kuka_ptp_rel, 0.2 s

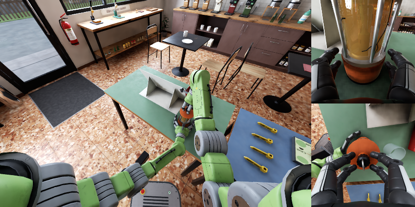R joints 0 7 70 36 118 150 158, 570 -201 180, 0 0 -100, 77 -64 0, 34, tips 18 -25 146, 18 24 146, -18 24 146, -18 -25 147. L joints -52 9 15 48 75 38 4, 571 -201 31, 93 -30 -21, -31 -95 0, 118, tips 18 67 147, 18 -67 147, -18 -67 147, -18 66 147. Torso joints 748. Base. Camera 111 1 770, 64 3 -76, 4 -100 0

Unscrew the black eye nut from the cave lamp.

R: PTP_REL {A1 -0.08, A2 -0.19, A3 0.34, A4 -0.06, A5 -0.19, A6 0.23, A7 -0.10}
R: GRIP(34.0)
L: GRIP(118.0)
